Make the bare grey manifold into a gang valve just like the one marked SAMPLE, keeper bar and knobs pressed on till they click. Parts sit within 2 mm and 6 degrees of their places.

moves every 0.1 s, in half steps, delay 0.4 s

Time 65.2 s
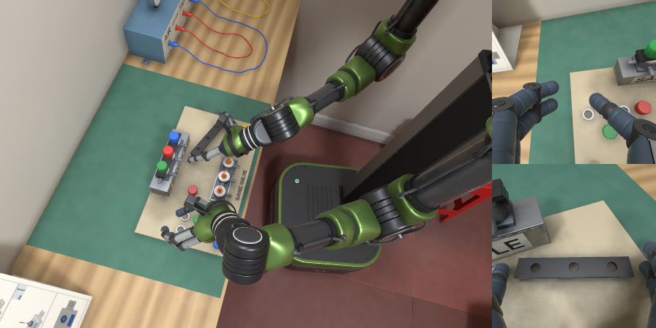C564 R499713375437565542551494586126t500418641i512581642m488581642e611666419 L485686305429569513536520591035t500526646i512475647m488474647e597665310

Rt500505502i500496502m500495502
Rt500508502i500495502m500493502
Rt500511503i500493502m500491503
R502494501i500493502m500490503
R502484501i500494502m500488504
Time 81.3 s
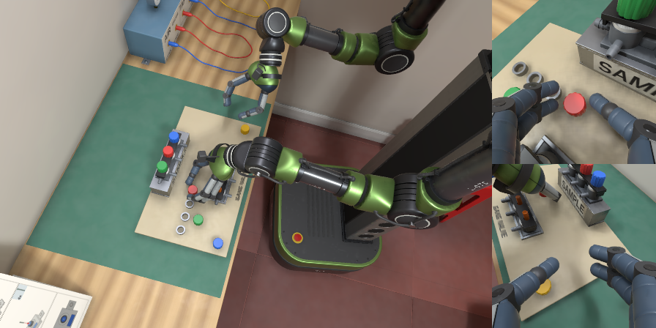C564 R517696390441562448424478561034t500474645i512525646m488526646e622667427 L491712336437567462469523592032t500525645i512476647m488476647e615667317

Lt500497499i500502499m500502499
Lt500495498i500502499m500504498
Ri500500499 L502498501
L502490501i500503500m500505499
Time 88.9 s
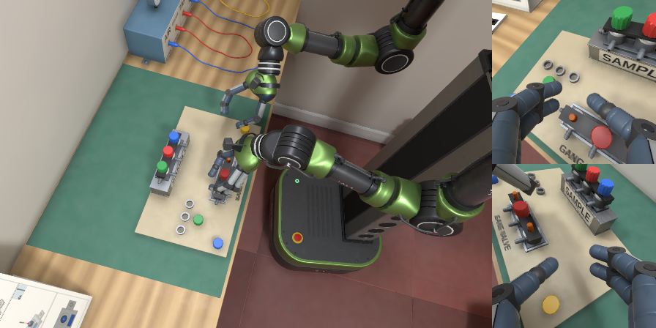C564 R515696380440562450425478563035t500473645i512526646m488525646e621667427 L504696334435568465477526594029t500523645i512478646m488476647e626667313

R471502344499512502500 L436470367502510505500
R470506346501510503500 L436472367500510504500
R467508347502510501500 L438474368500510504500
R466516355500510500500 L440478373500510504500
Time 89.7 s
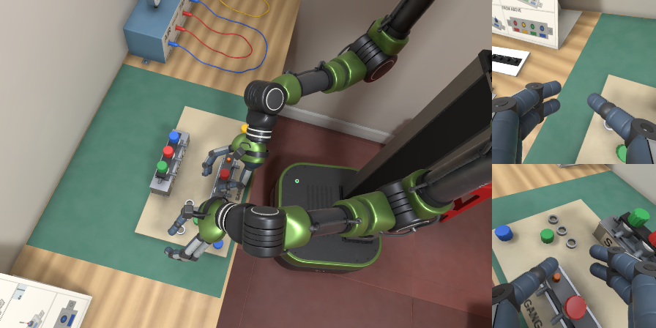C564 R505697334433562459433476571035t500473645i512526646m488525646e605665416 L483686293428565476488522597030t500524646i512477646m488477647e608667314

hold
hold
R502500501500500500500
hold
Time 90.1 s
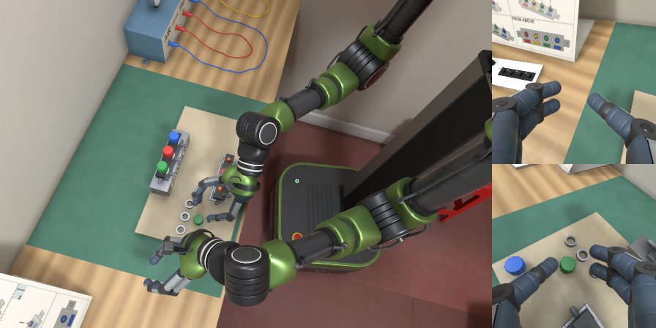C564 R500701318432562462436475573035t500473645i512526646m488525646e595661406 L476685278427565479491521597030t500524646i512477646m488477647e597665308

hold
hold
hold
R503496503
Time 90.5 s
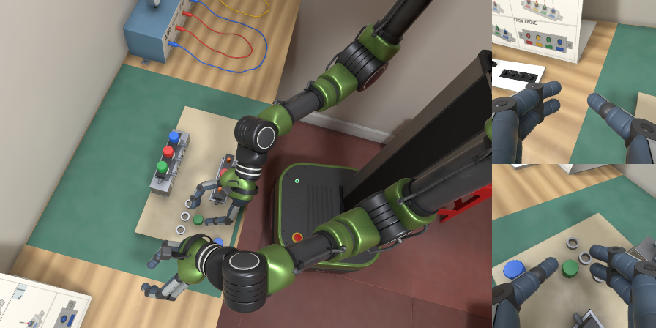C564 R499702317432562461437475573035t500473645i512526646m488525646e594660405 L476685277426564479491521597030t500524646i512477646m488477647e595664307

L502498505
hold
R503498503
hold
hold
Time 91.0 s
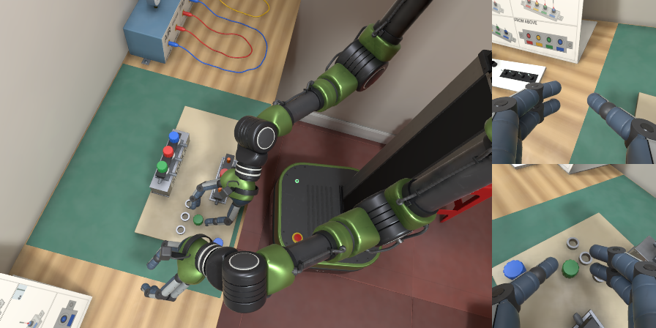C564 R499702317432562462436475573035t500473645i512526646m488525646e594660405 L476685277426564479491521597030t500524646i512477646m488477647e595664307

R494514498
R488530493
R484546492
R486548493
R493542497
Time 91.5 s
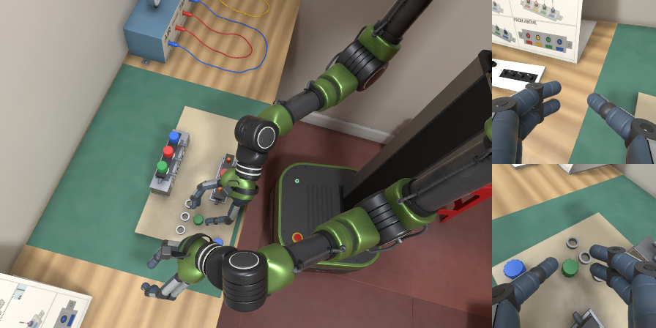C564 R499702317432562462436475573035t500473645i512526646m488525646e594660405 L476685277426564479491521597030t500524646i512477646m488477647e595664307

R498530499
R502516501
R502506501
hold
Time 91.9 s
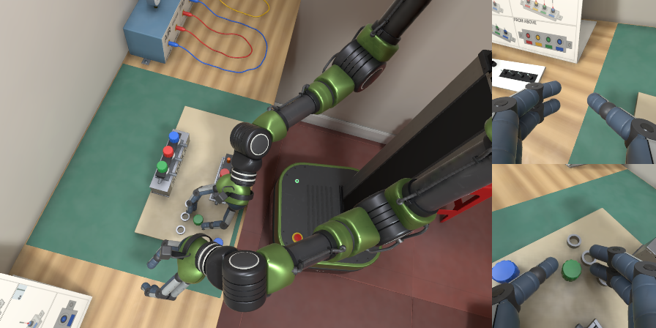C564 R496709315432562462437475573035t500473645i512526646m488525646e592659403 L476685277426564479491521597030t500524646i512477646m488477647e595664307

hold
hold
Rt500508500i500492500m500496500
Rt500510500i500490500
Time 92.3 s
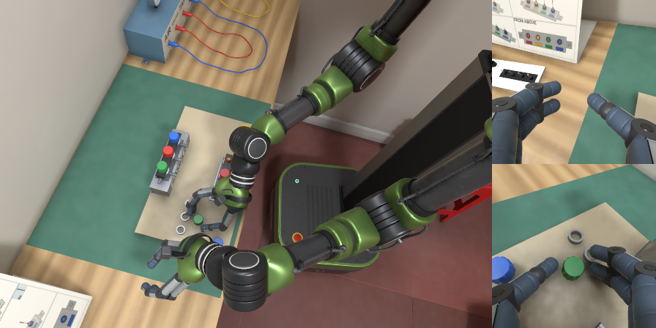C564 R496712315432562462437475573035t500473645i512526646m488525646e591659402 L476685277426564479491521597030t500524646i512477646m488477647e595664307

Rt500505500i500496500m500496500
Rt500504500i500496500m500496500
Rm500496500
Ri500497500m500495500
Rt500502499i500499499m500499499
Rt500505498i500498499m500497499
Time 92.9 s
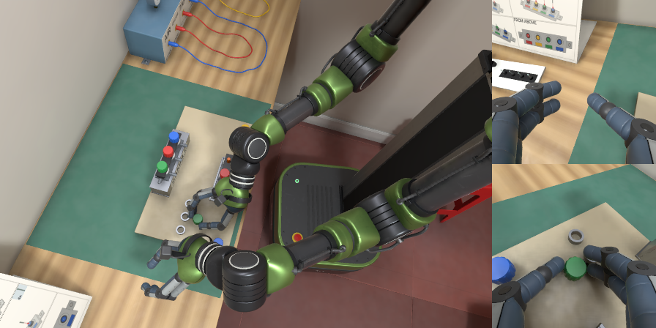C564 R496712315432562462436475573022t500481645i512518646m488522646e591659402 L476685277426564479491521597030t500524646i512477646m488477647e595664307

R501494503
R501484503t500505499i500498500m500495499
R508470512500496500500t500504499
R518452526502490501500m500494498
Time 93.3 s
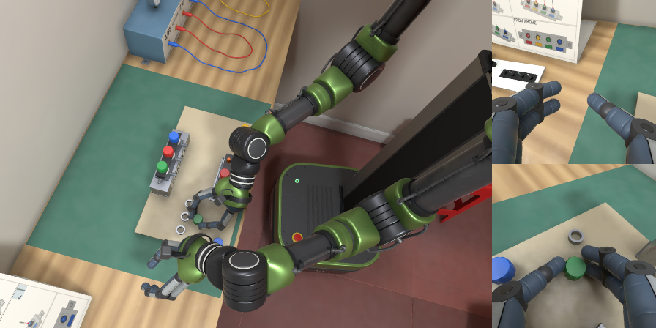C564 R496712315432562462436475573019t500482646i512516646m488520647e591659402 L476685277426564479491521597030t500524646i512477646m488477647e595664307

R533440549501482503500i500499500m500493498
R547436569503474503500
R555440582503470503500
R557450583503470503500
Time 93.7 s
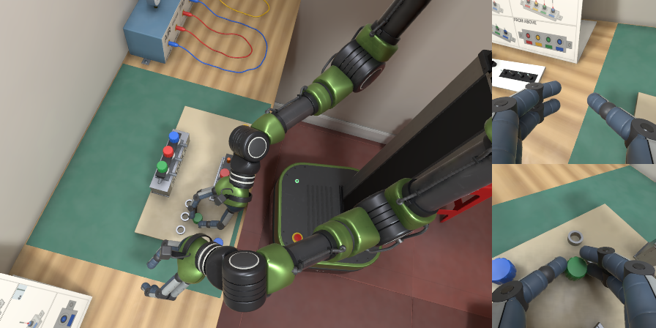C564 R496710315432562461436475573017t500484645i512515646m488521647e591659403 L476685277426564479491521597030t500524646i512477646m488477647e595664307

R550464572501476503500
R537482554502482501500
R524494534
hold
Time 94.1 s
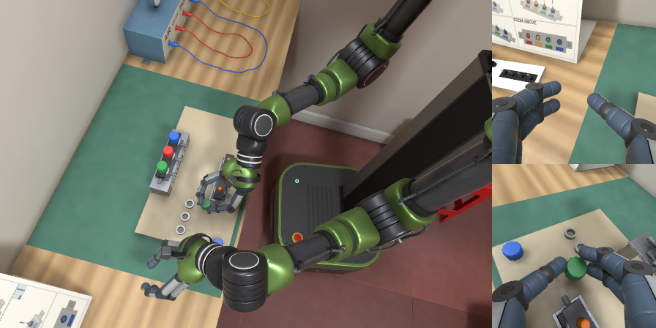C564 R502701324436562455429474565016t500484645i512514646m488521647e597662410 L476685277426564479491521597030t500524646i512477646m488477647e595664307

hold
hold
hold
hold
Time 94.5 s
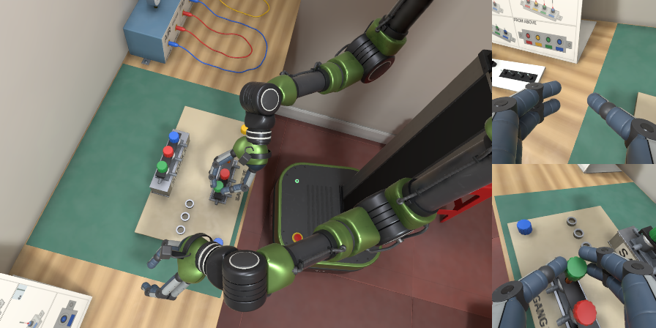C564 R509697333441562448422472556016t500484645i512514646m488521647e603665416 L476685277426564479491521597030t500524646i512477646m488477647e595664307

R504502501
R504506500
R504510500497500501500
R504510500
R504512500
R504512501
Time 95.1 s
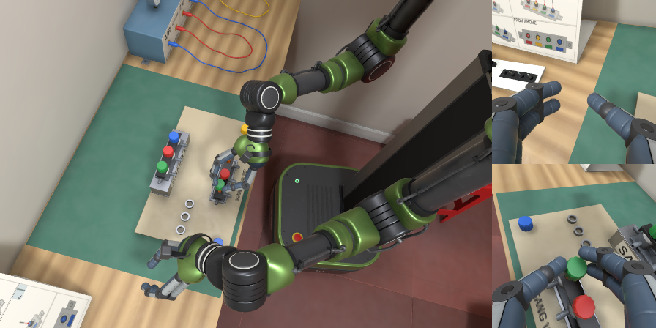C564 R509698334441562448421472555016t500484645i512514646m488521647e603665416 L476685277426564479491521597030t500524646i512477646m488477647e595664307

R504512501
R502512501
R502512501
R502512501
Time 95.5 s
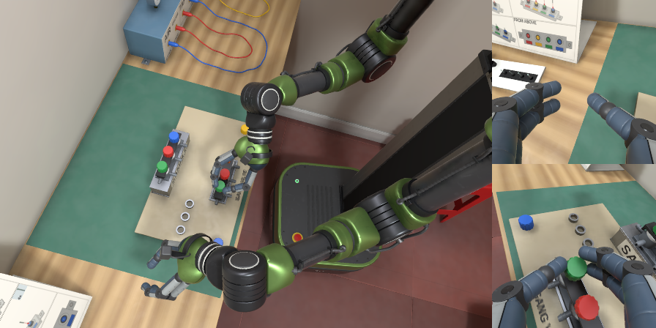C564 R510699334441561447422473556016t500484645i512514646m488521647e604665416 L476685277426564479491521597030t500524646i512477646m488477647e595664307

R501512503
R501510503
R501508503
hold
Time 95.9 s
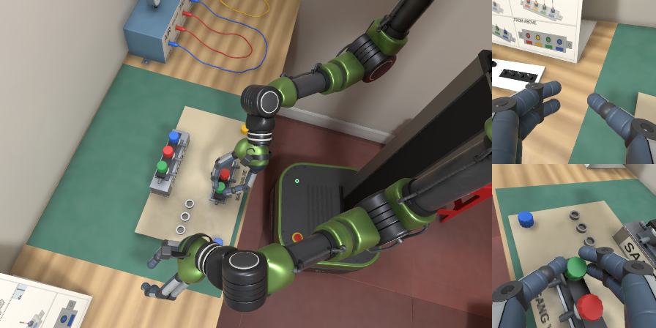C564 R510701333441561447422473556016t500484645i512514646m488521647e604665416 L476685277426564479491521597030t500524646i512477646m488477647e595664307

hold
hold
Rt500507498i500497499m500490497
Rt500512495i500493497m500486495
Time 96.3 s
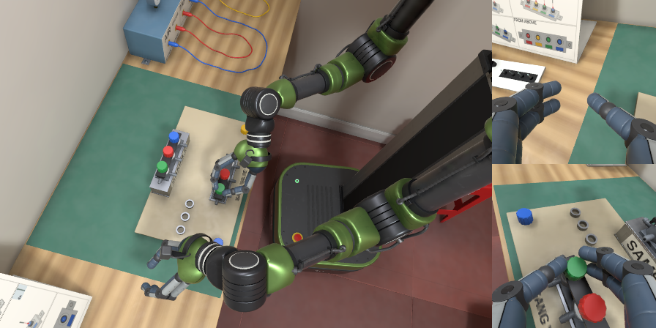C564 R510703334441561447422473556016t500484645i512514646m488521647e604665416 L476685277426564479491521597030t500524646i512477646m488477647e595664307

R504502501t500512495i500493497m500485495
R507508498i500494498m500484495
R507514498i500497499
R507518498t500510497
R504522500m500482494
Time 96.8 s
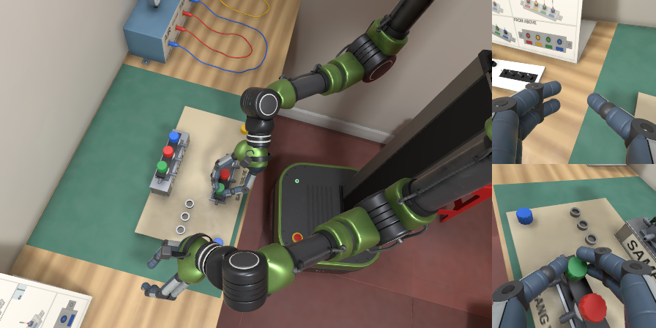C564 R510704334441561447422473556013t500485644i512510644m488521647e604665416 L476685277426564479491521597030t500524646i512477646m488477647e595664307

R504524500
R504524501
Rt500507498m500480493
R503516503t500510495m500484495
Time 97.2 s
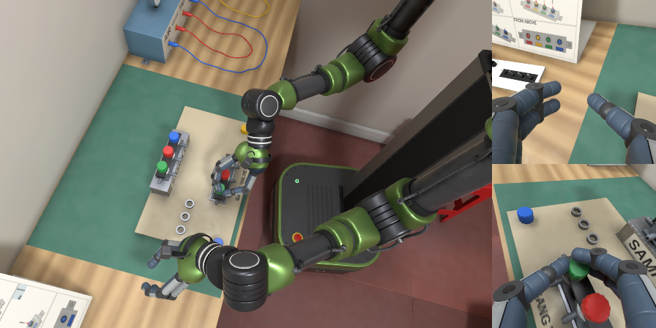C564 R510704333441561447422472556010t500487644i512506643m488523647e604665416 L476685277426564479491521597030t500524646i512477646m488477647e595664307

R505504504
R505498504
R503496503
Rt500508497m500482495
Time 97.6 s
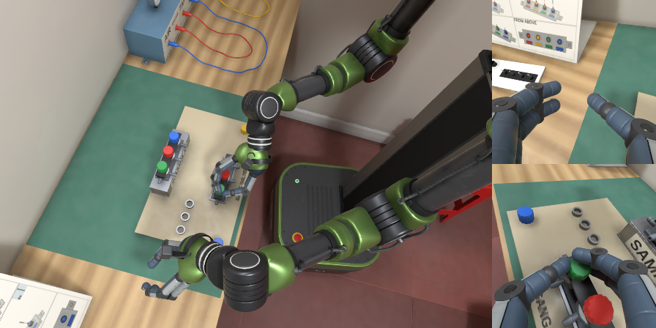C564 R510705333440560447422472556009t500488644i512506643m488523647e604665416 L476685277426564479491521597030t500524646i512477646m488477647e595664307

hold
hold
Rt500504498m500491498
Rt500501500m500500501
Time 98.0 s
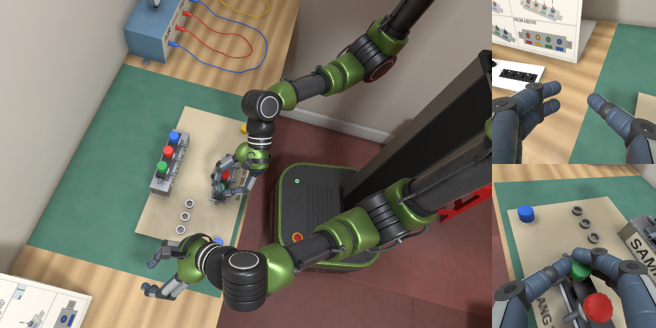C564 R510705333441561447422472556009t500489642i512506643m488524647e604665416 L475685277426564479491521597030t500524646i512477646m488477647e595665307

Rt500499500i500502500m500501500
Rt500497500i500504501m500502500
Rt500496500i500505501m500503499
Rt500496500i500505501m500503499
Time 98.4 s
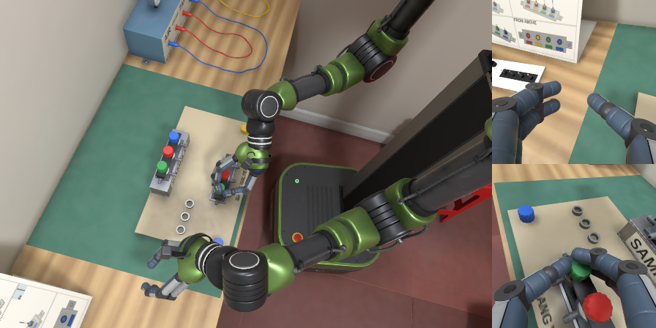C564 R510705333441561447422473556009t500489643i512506642m488525647e604665416 L476685277426564479491521597030t500524646i512477646m488477647e595664307

Ri500505501
Rt500499500i500505501
R501492503m500498500
R502480501t500499500m500496500
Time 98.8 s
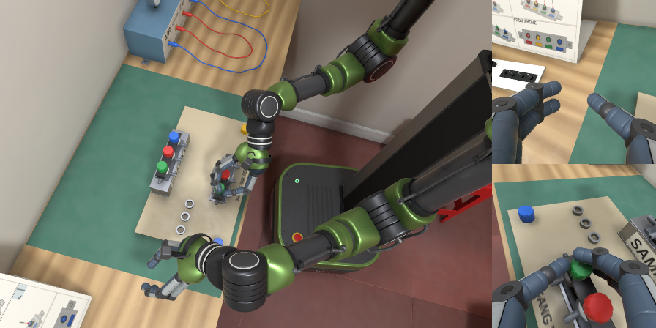C564 R510705333441561447422473556015t500485643i512508643m488528647e604665416 L476685277426564479491521597030t500524646i512477646m488477647e595664307

R503468486t500496501i500506501m500494500
R506458460t500494502i500507502
R509462424499498497500t500494502i500507502
R510476393i500505502
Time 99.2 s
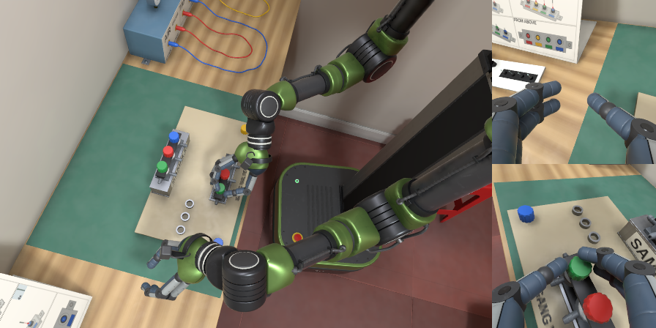C564 R510705333441561447422473556020t500484643i512513644m488529647e604665416 L476685277426564479491521597030t500524646i512477646m488477647e595664307

R509494378499498497500m500499500
R510508376499498497500i500502501
R507516394
R505518423499498497500t500499500i500501500
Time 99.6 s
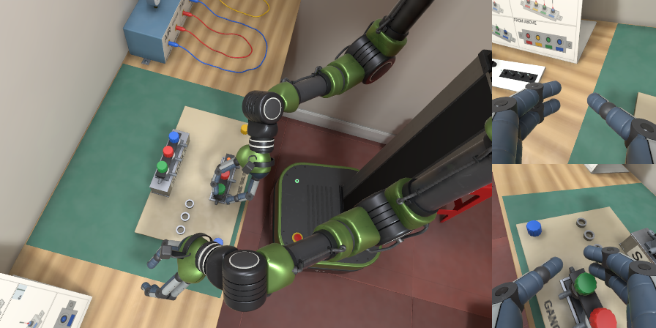C564 R511699326442562447421473555027t500478645i512520645m488524647e602664414 L476685277426564479491521597030t500524646i512477646m488477647e595664307

R502516454
hold
hold
R503500499
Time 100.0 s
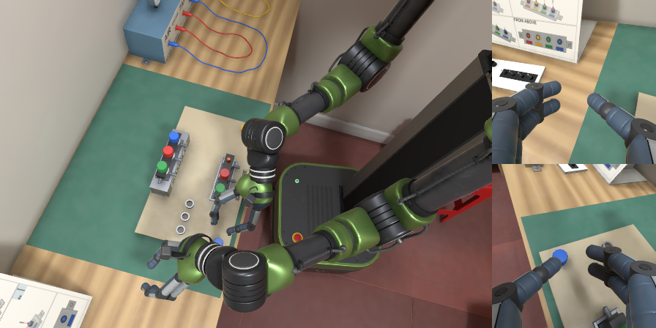C564 R512701307443562446420474555028t500477645i512522647m488523647e596661405 L475685277426564479491521597030t500524646i512477646m488477647e595664307

hold
hold
hold
R496516494t500497500i500503500m500502500
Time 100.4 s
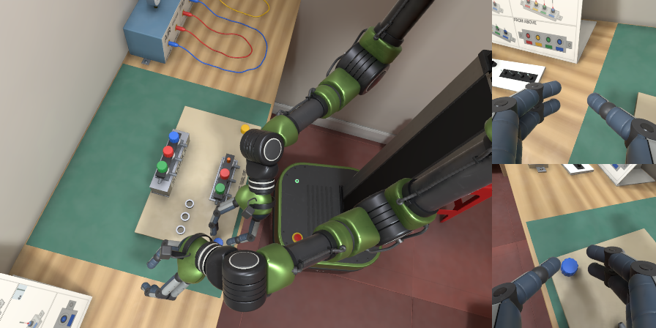C564 R512702303444563446420475555029t500476645i512523646m488523647e593659401 L476685277426564479491521597030t500524646i512477646m488477647e595664307

R489532489
R488546487m500502500
R489548489
R494540493
R499530497
R500516500
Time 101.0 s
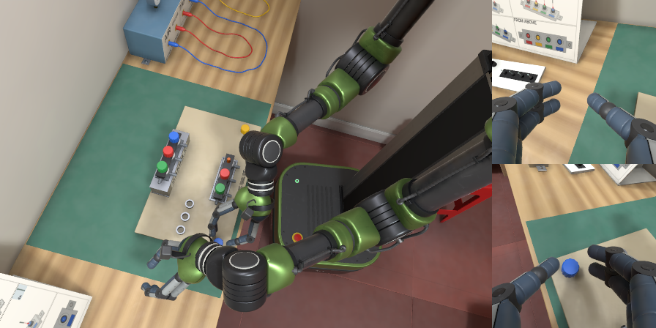C564 R511704302444563446420475555033t500474645i512524646m488524647e593659400 L476685277426564479491521597030t500524646i512477646m488477647e595664307

hold
hold
hold
hold
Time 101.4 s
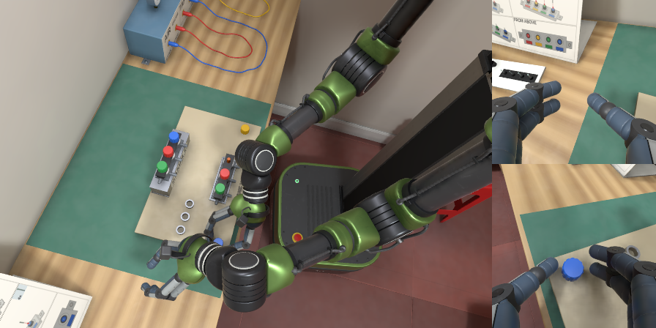C564 R509711301444562446420475555035t500473645i512525646m488525647e590657398 L475685277426564479491521597030t500524646i512477646m488477647e595664307

Rt500508500i500495500m500494500
Rt500510500
Rt500504500
Rt500504500i500495500m500495500
Rt500499500i500495500m500499500
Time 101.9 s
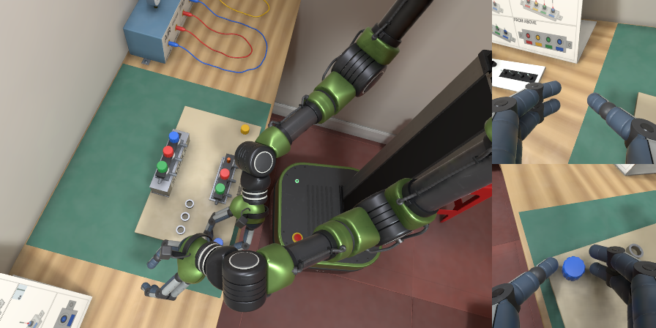C564 R509712301444562446420475555035t500473645i512525646m488525647e590657398 L476685277426564479491521597030t500524646i512477646m488477647e595664307

Rt500501500i500499500m500498499
Rt500504498i500499499m500496498
Rt500506498i500499499m500495498
R503492503i500498499
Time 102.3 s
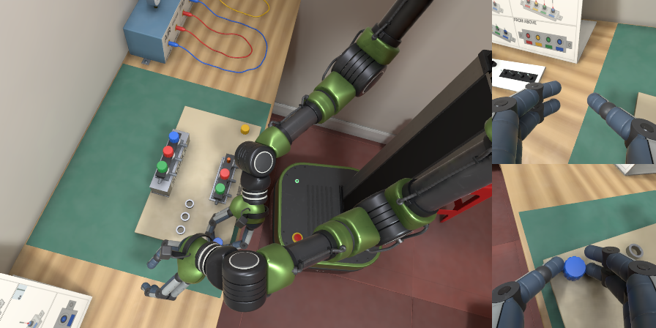C564 R509712301444562446420475555022t500480645i512519646m488520647e590657398 L476685277426564479491521597030t500524646i512477646m488477647e595664307

R503478503m500495499
R504458518
R506436547
R509426580499498502500t500503499m500494498
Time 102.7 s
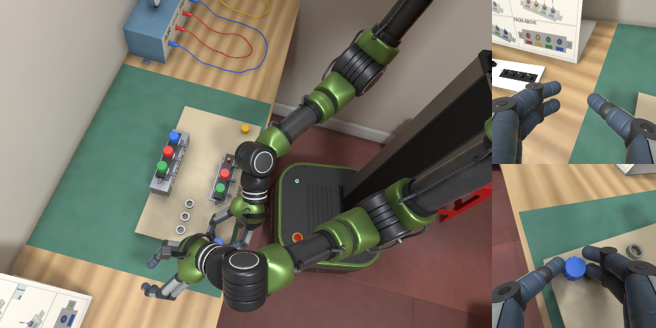C564 R509712301444563446420475555019t500482645i512517646m488519646e590657398 L476685277426564479491521597030t500524646i512477646m488477647e595664307

R512428611
R514436633501498503500
R516448647
R516460651503498503500
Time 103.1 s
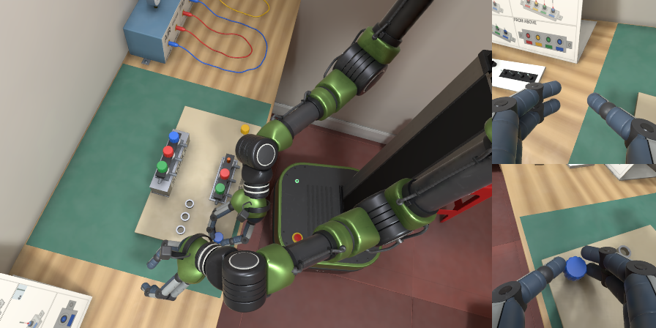C564 R510706304444562446420475555019t500482645i512516645m488520647e591658400 L475685277426564479491521597030t500524646i512477646m488477647e595664307

R516470653
R514482650
R515498644502498501500
R513514620
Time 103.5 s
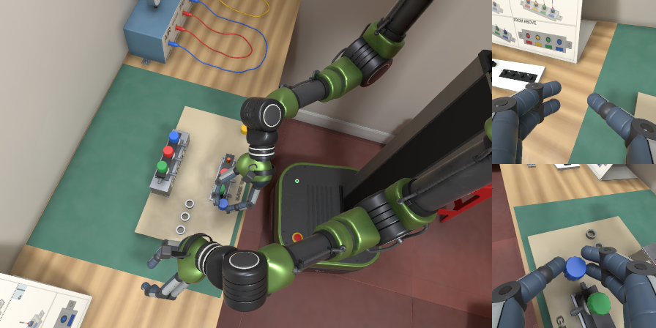C564 R512696324444562445420474554019t500482645i512516645m488519647e599663411 L476685277426564479491521597030t500524646i512477646m488477647e595664307

R511526585
R507526550
R504518525
hold
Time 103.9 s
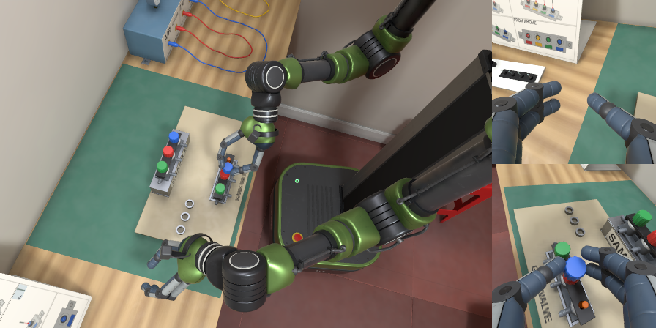C564 R514694347444562445419473552019t500482645i512516645m488519647e608666420 L476685277426564479491521597030t500524646i512477646m488477647e595664307

hold
hold
hold
hold
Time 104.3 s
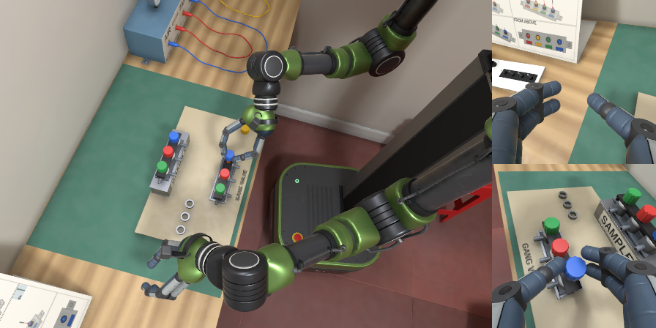C564 R515698355444562445419473552019t500482645i512516645m488519647e613667423 L476685277426564479491521597030t500524646i512477646m488477647e595664307

R502502501
R503506499
R503510499
R503510499501500503500
R504510500
R504510501
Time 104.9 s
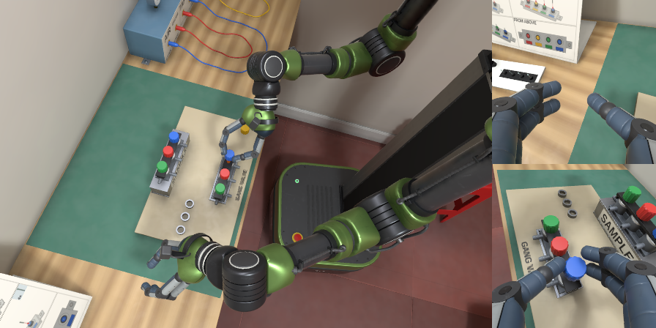C564 R515698355444562446419473552019t500482645i512516645m488519647e613667424 L476685277426564479491521597030t500524646i512477646m488477647e595664307

R504512501
R502512501
R502512501
R502512501
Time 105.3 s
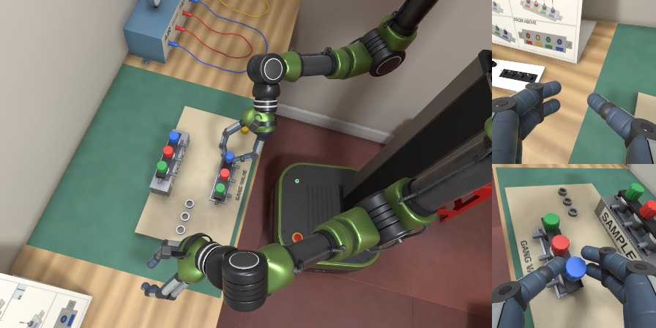C564 R515700355443562446419472552019t500482645i512516645m488519647e613667424 L476685277426564479491521597030t500524646i512477646m488477647e595664307

R502512501
R502512501
hold
hold
